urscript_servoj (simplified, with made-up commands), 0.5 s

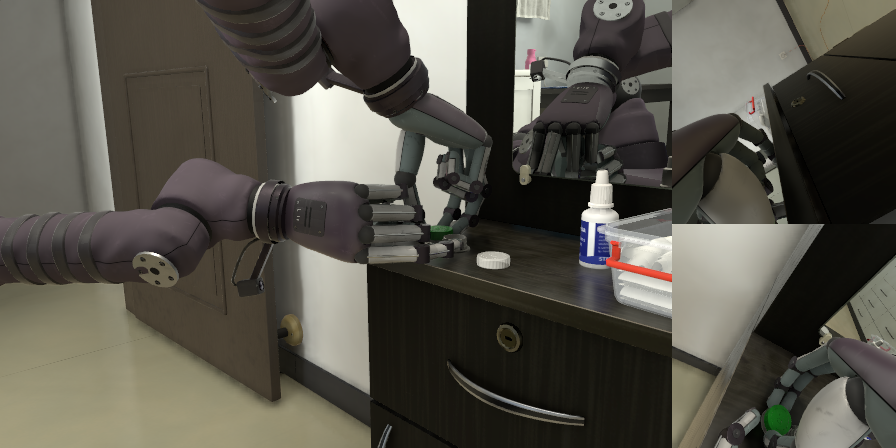R joints 58 46 65 101 -104 57 77, 692 -411 639, 4 1 -100, 86 -50 3, 20, tips 12 24 139, 25 58 139, 8 62 140, -9 37 58, -23 36 52. L joints 2 113 80 75 -144 12 -56, 668 -414 633, 82 -56 -13, 56 83 -1, 39, tips 15 -4 140, 15 -81 141, 7 -35 80, -9 -32 70, -22 -32 62. Torso joints 182. Camera 92 -680 789, 81 54 -21, 55 -84 -4
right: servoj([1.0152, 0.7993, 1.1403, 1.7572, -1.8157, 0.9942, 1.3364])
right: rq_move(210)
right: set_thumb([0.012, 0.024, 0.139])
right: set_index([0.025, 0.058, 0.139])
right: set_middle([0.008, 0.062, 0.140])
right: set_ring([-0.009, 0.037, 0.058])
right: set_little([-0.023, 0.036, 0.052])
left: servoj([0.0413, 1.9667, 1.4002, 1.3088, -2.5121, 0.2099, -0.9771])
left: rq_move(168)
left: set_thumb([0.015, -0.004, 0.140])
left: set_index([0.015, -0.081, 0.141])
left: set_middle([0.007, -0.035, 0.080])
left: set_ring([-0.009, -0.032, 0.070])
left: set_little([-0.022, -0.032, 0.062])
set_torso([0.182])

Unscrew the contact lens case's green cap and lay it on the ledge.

right: servoj([0.9454, 0.8117, 1.1035, 1.7362, -1.8447, 1.1324, 1.5398])
right: rq_move(243)
right: set_thumb([0.019, 0.063, 0.124])
right: set_index([0.021, 0.041, 0.132])
right: set_middle([0.006, 0.041, 0.131])
right: set_little([-0.023, 0.036, 0.051])
left: servoj([0.0281, 1.9374, 1.3719, 1.2840, -2.4708, 0.1738, -0.9844])
left: rq_move(167)
